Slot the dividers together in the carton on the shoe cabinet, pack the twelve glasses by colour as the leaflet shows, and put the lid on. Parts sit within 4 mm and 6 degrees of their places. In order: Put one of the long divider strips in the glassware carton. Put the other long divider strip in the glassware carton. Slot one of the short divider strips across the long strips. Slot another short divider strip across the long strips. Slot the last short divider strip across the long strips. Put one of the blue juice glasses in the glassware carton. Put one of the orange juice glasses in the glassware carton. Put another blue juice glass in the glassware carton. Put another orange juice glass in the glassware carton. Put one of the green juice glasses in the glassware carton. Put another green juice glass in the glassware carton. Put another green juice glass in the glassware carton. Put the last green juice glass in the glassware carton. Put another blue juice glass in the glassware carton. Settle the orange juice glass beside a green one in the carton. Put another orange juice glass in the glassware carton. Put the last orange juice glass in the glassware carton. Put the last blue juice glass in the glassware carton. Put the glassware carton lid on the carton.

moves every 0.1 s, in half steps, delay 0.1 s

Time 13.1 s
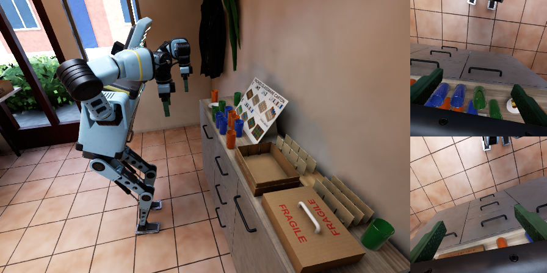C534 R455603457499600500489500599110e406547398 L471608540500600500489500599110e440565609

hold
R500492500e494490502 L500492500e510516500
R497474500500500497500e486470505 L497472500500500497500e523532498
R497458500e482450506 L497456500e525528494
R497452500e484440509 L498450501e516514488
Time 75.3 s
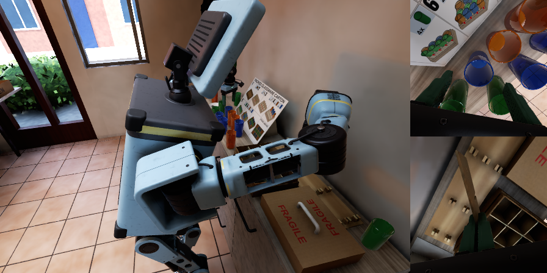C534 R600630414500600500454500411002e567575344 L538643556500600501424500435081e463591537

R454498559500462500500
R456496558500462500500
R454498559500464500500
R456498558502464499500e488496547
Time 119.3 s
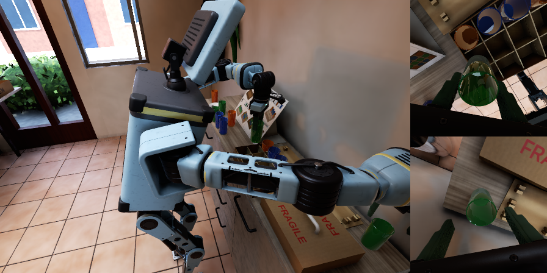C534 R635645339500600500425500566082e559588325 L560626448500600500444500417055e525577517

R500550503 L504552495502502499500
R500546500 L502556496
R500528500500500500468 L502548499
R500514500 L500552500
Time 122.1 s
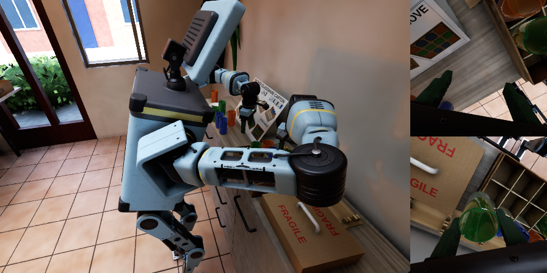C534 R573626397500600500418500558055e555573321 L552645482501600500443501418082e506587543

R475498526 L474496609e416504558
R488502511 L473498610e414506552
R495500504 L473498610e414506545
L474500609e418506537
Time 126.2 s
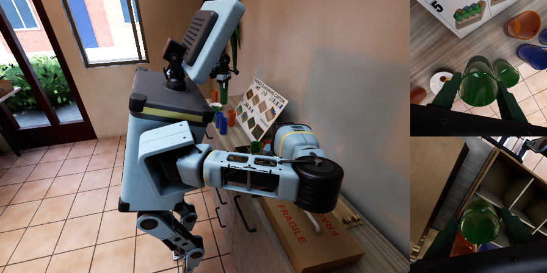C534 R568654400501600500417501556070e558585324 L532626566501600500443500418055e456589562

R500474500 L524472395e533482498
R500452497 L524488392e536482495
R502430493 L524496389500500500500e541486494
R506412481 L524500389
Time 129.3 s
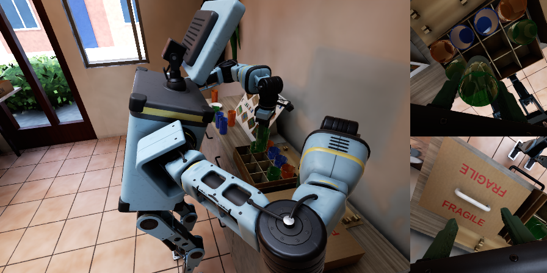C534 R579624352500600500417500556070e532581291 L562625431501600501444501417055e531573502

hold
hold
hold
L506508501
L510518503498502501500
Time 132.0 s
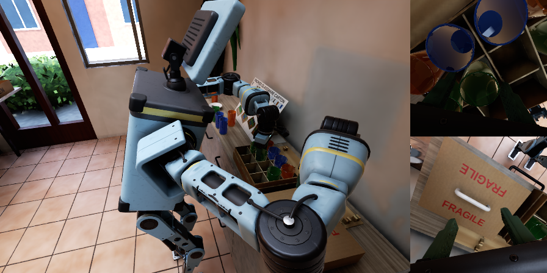C534 R579624352500600500417500556070e532581291 L564653432500600500443500418070e533589503

L492450519500500500512
L482462546e482470543
L472484576
L465494594
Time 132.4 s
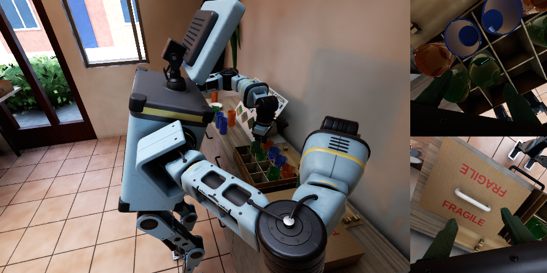C534 R579624352500600500417500556070e532581291 L561645439501600500443500418082e529584513

L461498602501500502500
L460498603
L461498604
L461498604
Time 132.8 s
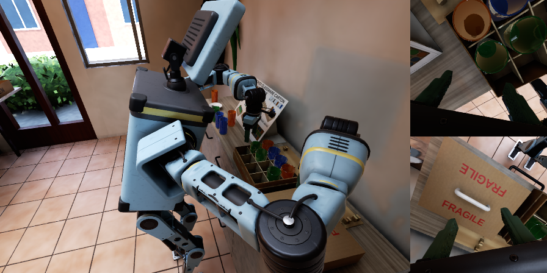C534 R579624352500600500417500556070e532581291 L553644461500600500443500418082e516584533

L460498603e418498581
L460498603e416496571
L461498602
L461500604
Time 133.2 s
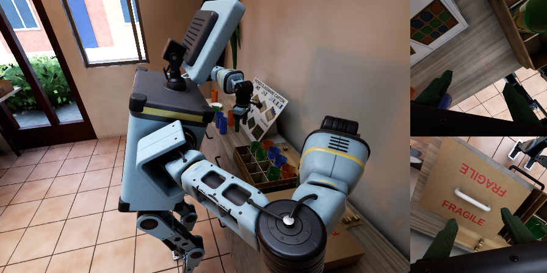C534 R579624352500600500417500556070e532581291 L544644484500600500443500418082e497584549

L461498604
L461498604
L460498603
L460498603
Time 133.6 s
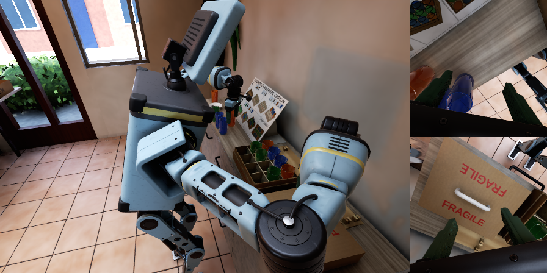C534 R579624352500600500417500556070e532581291 L535643507500600500443500418082e475588559

L461498604502500499500
L461498604
L460498603
L461498602
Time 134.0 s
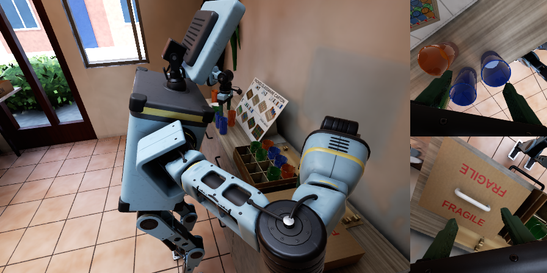C534 R579624352500600500417500556070e532581291 L526643529500600500443500418082e454591562

L461498602
L464498595
L468498581
L478498557
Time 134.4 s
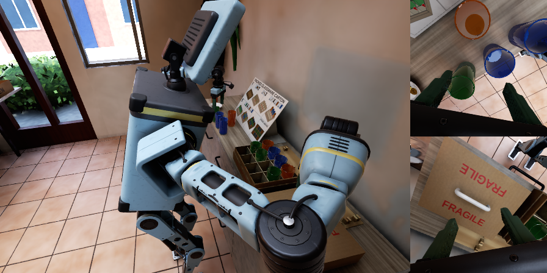C534 R579624352500600500417500556070e532581291 L518643550500600500443500418082e441593561

L488500534
L495500516
hold
L500500500500500500500
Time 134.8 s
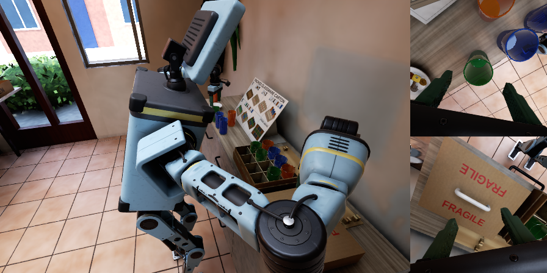C534 R579624352500600500417500556070e532581291 L515642557500600500443500418082e439593561

hold
L502502499
L502512499
L502526499
L501544502
L501558502
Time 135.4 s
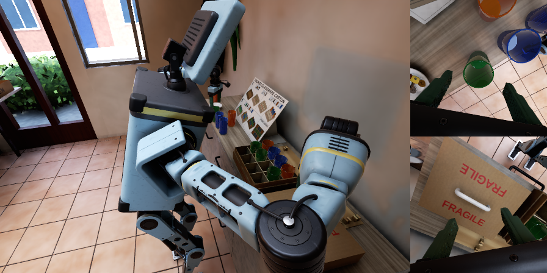C534 R579624352500600500417500556070e532581291 L516646557500600500443500418082e439593561

L502550499
L500534500500500500468
L500518500
hold
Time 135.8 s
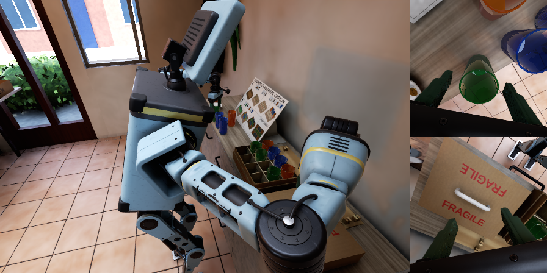C534 R579624352500600500417500556070e532581291 L516656557500600500443500418073e439594561

hold
L500498500
L500488500
L500472500500500500492
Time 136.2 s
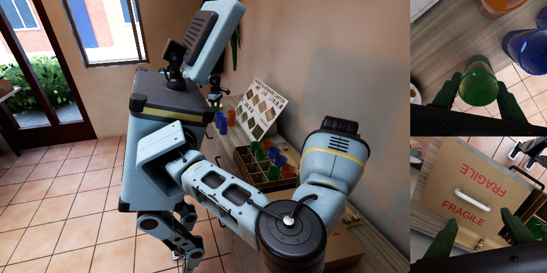C534 R579624352500600500417500556070e532581291 L516656557500600500443500418055e439594561

L500446500
L500420500
L500402500
L502396496
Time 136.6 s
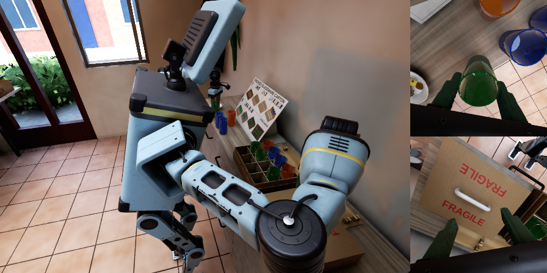C534 R579624352500600500417500556070e532581291 L516642557500600500443500418055e439593561

L505406484
L512426466
L522458436
Re502500499 L531484412e547480502
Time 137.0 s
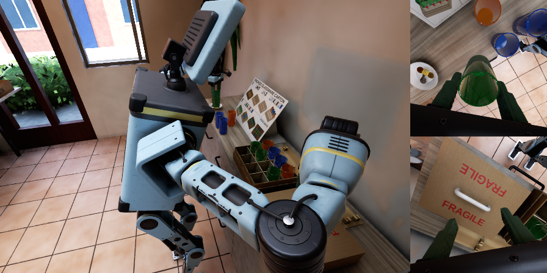C534 R579624352500600500417500556070e532581291 L518624552500600500443500418055e446590562

L536498398e558476504
L539500396e569474498
L538504397e572478496
L538498397
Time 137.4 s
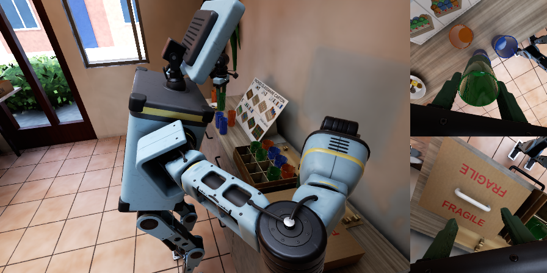C534 R579624352500600500417500556070e532582291 L526624530500600501443500418055e460585562

L538502394
L538504394
L538502394
L536500395e592474463
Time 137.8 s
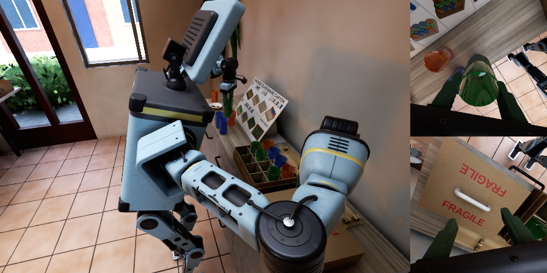C534 R579624352500600500417500556070e532581291 L534624507500600501443500418055e480580557

Re500494500 L536502395e592470453
L538502397
L538500397
L538502397
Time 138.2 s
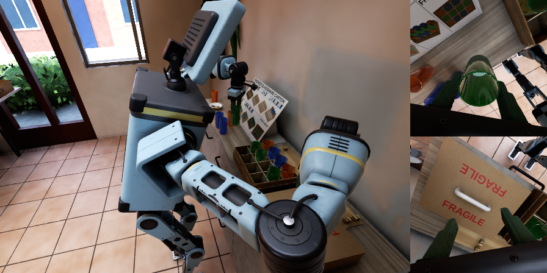C534 R579624352500600500417500556070e532581291 L542625484500600501443500418055e501575545

L538500397
L536500395e576484418
L536500395e570484413
L536500395e563488410
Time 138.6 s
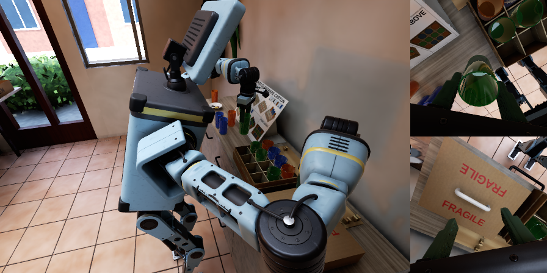C534 R579624352500600500417500556070e532581291 L550625462500600501443500418055e517572528

L538502397e558496407
L539502396e551500404
L538502394e543498400
L536502398
